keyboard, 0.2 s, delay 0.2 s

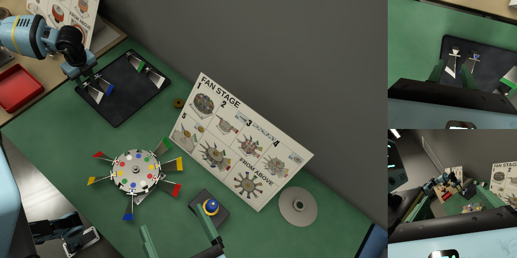R 9 562 82, -44 7 90, 86 31 40, 110. L -331 898 634, 0 100 -1, 68 1 74, 40. Base. Camera 1828, 8 89 45, 100 -9 0

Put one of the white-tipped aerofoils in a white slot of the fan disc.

L> f2 w1
